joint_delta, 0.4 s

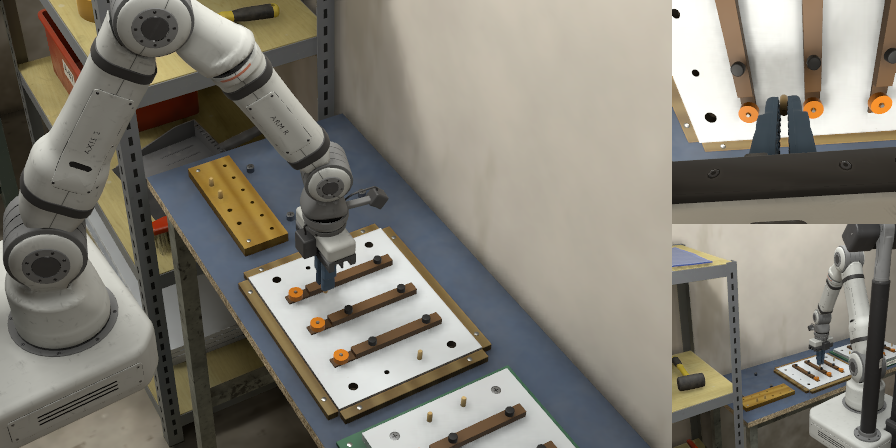R joints 21 23 127 1 31 -17, 441 -146 84, 0 1 -100, -8 -100 -1, 6. Torso joints 544. Base. Camera -238 -1203 1344, 41 62 -67, 84 -55 0

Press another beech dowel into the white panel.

R638566387490546371494 B500500500
